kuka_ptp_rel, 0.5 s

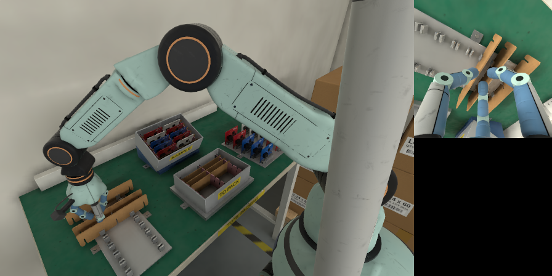R joints -38 42 81 -11 47 47, 459 366 91, 7 0 -100, 100 -3 7, 18, tips 0 -17 147, 14 8 146, -15 9 146. Torso joints 256. Base. Camera -73 442 627, 59 -59 -54, -71 -70 -1

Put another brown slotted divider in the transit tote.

PTP_REL {A1 -2.69, A2 -5.46, A3 14.22, A4 -21.23, A5 -14.56, A6 21.25}
GRIP(18.6)
